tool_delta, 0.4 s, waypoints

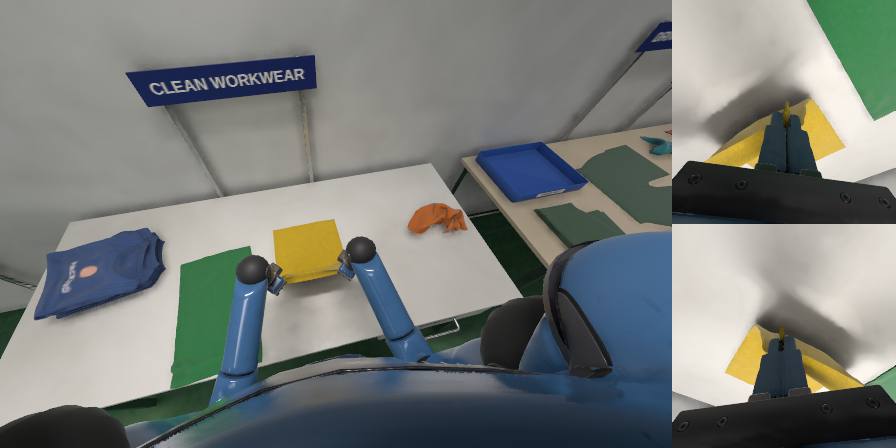R 42 750 335, -9 97 21, -55 12 -83, 4. L -197 749 284, 1 98 22, -84 -11 53, 6. Base. Head -12 55. Camera 1751, 0 82 57, 100 0 0

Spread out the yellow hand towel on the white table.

R545540537496507500496 L545460538503507500501 B500500500
